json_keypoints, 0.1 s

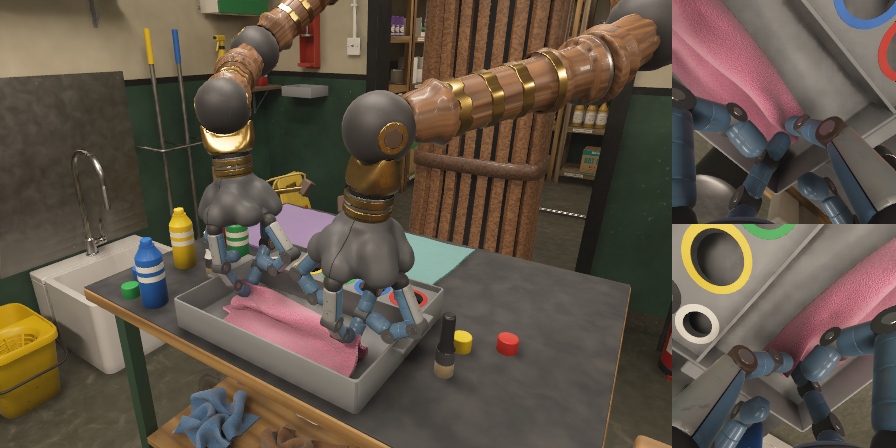R 749 -96 58, 0 12 -99, 100 0 0, 1, tips 0 1 172, 34 0 132, 1 21 181, -34 0 132. L 783 117 58, 0 -12 -99, -100 1 0, 0, tips 0 16 182, 35 0 132, 0 -3 172, -34 0 132. Base. Camera 1231 398 428, -77 -52 -37, -56 83 0
{"right": {"points": [748.7, -110.2, 177.4, 738.9, -95.8, 58.3, 759.5, -95.8, 58.3], "thumb": [0.0, 0.6, 171.8], "index": [34.0, 0.1, 132.2], "middle": [0.7, 20.8, 180.7], "ring": [-34.1, 0.0, 132.2]}, "left": {"points": [782.7, 131.5, 177.0, 772.9, 116.8, 57.9, 792.9, 116.7, 58.0], "thumb": [0.0, 15.6, 181.7], "index": [34.5, -0.2, 132.0], "middle": [-0.1, -3.4, 172.4], "ring": [-34.1, -0.3, 132.2]}, "base": [0.0, 0.0, 0.000]}

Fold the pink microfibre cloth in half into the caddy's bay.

{"right": {"points": [736.3, -110.0, 174.0, 726.4, -95.7, 54.9, 746.4, -95.6, 54.9], "thumb": [0.0, 3.9, 169.6], "index": [34.1, 0.0, 132.9], "middle": [-0.3, 8.3, 174.6], "ring": [-34.2, 0.1, 132.9]}, "left": {"points": [774.9, 130.8, 172.0, 765.0, 116.0, 52.9, 785.0, 115.9, 52.9], "thumb": [0.0, 3.5, 175.4], "index": [34.7, -0.2, 132.0], "middle": [-0.2, 3.1, 168.5], "ring": [-34.0, -0.2, 132.8]}, "base": [0.1, 0.0, 0.000]}
